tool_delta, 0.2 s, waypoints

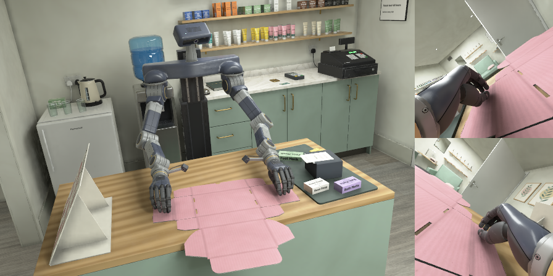R -202 674 1081, 10 76 -64, 11 -65 -75, 3, tips 16 40 124, 21 57 125, 4 57 125, -12 58 122, -28 60 109. L 219 676 1144, 10 76 -64, -11 65 75, 1, tips 15 -41 123, 21 -57 125, 4 -58 125, -12 -58 122, -28 -60 109. Base. Camera 1555, -3 35 93, 100 8 0

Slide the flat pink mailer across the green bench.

R498496504501500501518t499483503i500500500m500500500r500500500 L500504503499500500519t499519504i500500500m500500500r500500500l500500500 B473457526
